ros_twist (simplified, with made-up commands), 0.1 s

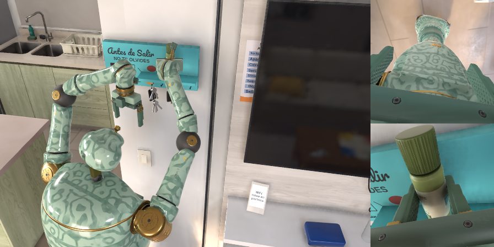R 590 57 834, 84 51 -20, 52 -85 1, 38. L 280 57 692, 0 0 -100, 0 -100 0, 110. Camera -525 -694 1404, 71 43 -56, 52 -85 1

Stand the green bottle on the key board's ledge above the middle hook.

right_twist: {linear: {x: 0.004, y: -0.003, z: -0.007}, angular: {x: 0.00, y: 0.00, z: 0.00}}
right_gripper: {position: 0.032}
left_twist: {linear: {x: 0.000, y: 0.000, z: 0.000}, angular: {x: 0.00, y: 0.00, z: 0.00}}
left_gripper: {position: 0.110}
